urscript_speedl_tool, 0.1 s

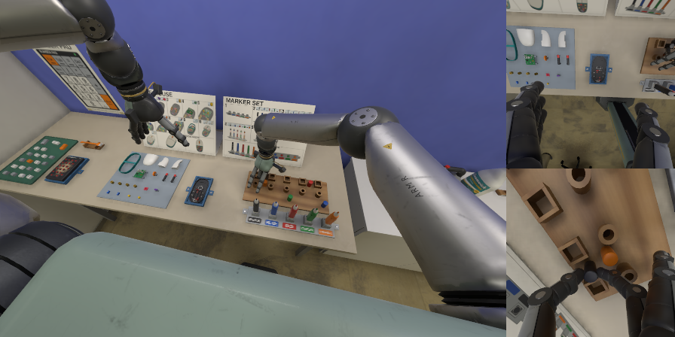R 54 663 440, 1 100 0, -58 1 -82, 15, tips 0 -17 145, 23 91 138, 0 15 146, -23 91 138. L -286 377 388, 0 100 0, 98 0 -21, 126, tips 0 76 145, 23 -74 147, 0 -74 147, -23 -74 147. Base. Camera 706, 0 81 58, 100 0 0

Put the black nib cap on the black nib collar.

speedl(in_tool([-0.001, -0.002, -0.005, 0.00, 0.00, 0.00]), a=5) # right
rq_move(255) # right
set_thumb([0.000, 0.000, 0.000]) # right
set_index([0.000, -0.023, 0.014]) # right
set_middle([0.000, 0.000, 0.000]) # right
set_ring([0.000, -0.024, 0.016]) # right
speedl(in_tool([0.000, 0.000, 0.000, 0.00, 0.00, 0.00]), a=5) # left
rq_move(0) # left
set_thumb([0.000, 0.000, 0.000]) # left
set_index([0.000, 0.000, 0.000]) # left
set_middle([0.000, 0.000, 0.000]) # left
set_ring([0.000, 0.000, 0.000]) # left
set_base([0.000, 0.000, 0.00])
